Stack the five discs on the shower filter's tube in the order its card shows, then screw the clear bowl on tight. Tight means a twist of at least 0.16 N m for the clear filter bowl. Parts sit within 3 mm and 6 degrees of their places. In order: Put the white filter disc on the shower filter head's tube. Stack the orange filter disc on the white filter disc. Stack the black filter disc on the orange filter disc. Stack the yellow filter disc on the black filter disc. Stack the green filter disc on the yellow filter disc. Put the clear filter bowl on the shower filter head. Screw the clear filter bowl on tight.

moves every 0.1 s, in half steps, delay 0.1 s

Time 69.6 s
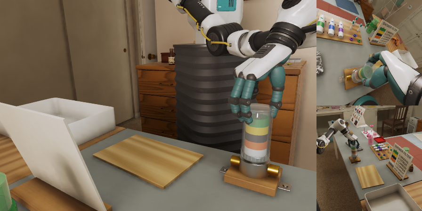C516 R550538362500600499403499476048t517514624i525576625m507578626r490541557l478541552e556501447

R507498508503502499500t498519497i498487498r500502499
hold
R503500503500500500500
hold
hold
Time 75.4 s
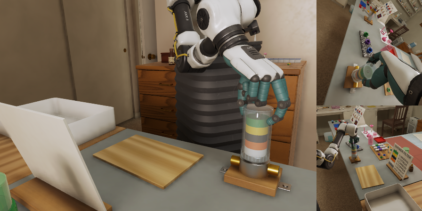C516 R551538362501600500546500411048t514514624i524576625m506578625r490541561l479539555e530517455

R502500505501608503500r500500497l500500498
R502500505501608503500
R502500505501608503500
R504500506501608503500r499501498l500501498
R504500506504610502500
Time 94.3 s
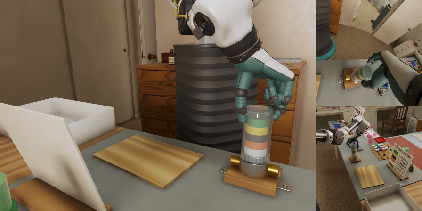C516 R551539362500600500596500529054t515509624i523578625m506579625r490540566l478539559e529488430

R501502503500570500500i500501500m500495500
R501500503500578500500t501509500i500498500m500496499r500501499
R499500502500590500500t501519499i499494500m500493498r500500497l500500497
R501500503500598500500t502525496i499489498m500489496l501500497
R501500503500598500500t502522497m499487496r500500497
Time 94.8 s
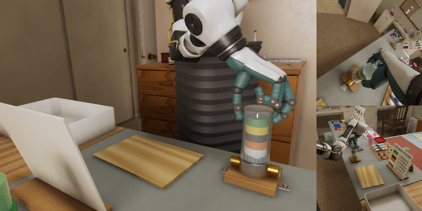C516 R551539363500600500594500465050t514512624i524576625m506577626r490540565l478539559e523508445

R503502503499598502500t502523496i499487497m499484495r500500497l501501498
R503500503499600502500i499487498l501501498
R503500503500600500500r500500497l500500498
R501500503500600500500r500500497l500500498
R502500505501600503500
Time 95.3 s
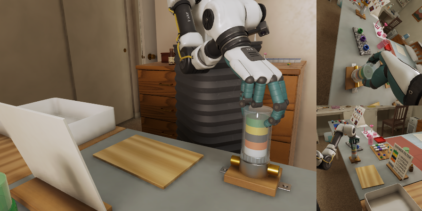C516 R551539362501600500532500405048t514514624i524576625m506578626r490540561l479540555e535519459

R502500505501600503500r500501498l500501498
R504500506501598503500
R504500506502598501500
R506500507502586501500i498486497r499501499l500501499
R506500507501560503500
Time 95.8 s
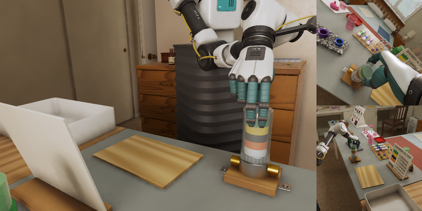C516 R550539362501600500446500416048t515514624i524577625m506578626r490541558l479541552e551515459

R506500507504540502500
R506500507504530502500r500501499l500500499
R506500507502528501500
R506498507502528501500
R506500505503530499500
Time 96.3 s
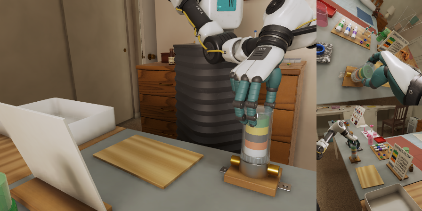C516 R550539362500600499417499444048t516514624i524577625m506578626r490542556l478542551e554509454

R508500506503528499500
R507498508503528499500
R508498506502528501500
R508500506502530501500t499521497r500501499
R508498506503530499500
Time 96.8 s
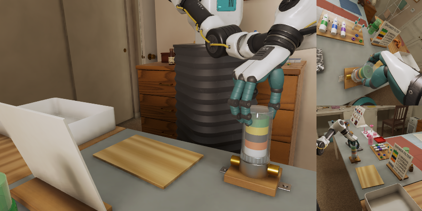C516 R550539362500600499406500467048t516514624i524577625m506578626r490542556l478542551e556503449

R507498508503524499500
hold
hold
hold
R501500503500500500500
Rt498521496m500484496
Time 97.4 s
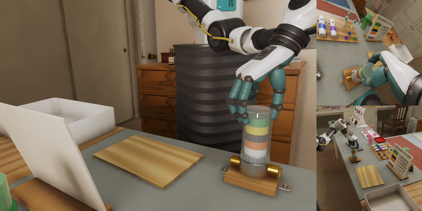C516 R550539362500600499401500483048t516514625i524577625m506578626r490543556l478542551e556499445

hold
hold
R501500503500500500500
hold
Rt500524496i499488498m500486496
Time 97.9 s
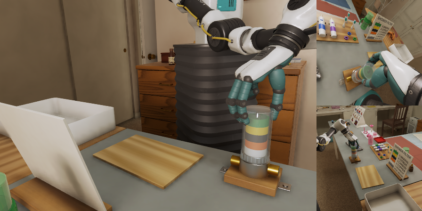C516 R550539362500600498401500483048t514512624i524575625m506576626r490543556l478542551e556499445

hold
R501500503500500500500
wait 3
R506500505502498501500t500521497i499490498m499488497
R510500507504498500500t500509499i499496499m500495499
R512500508504498500500t500499500i500501500m500501500
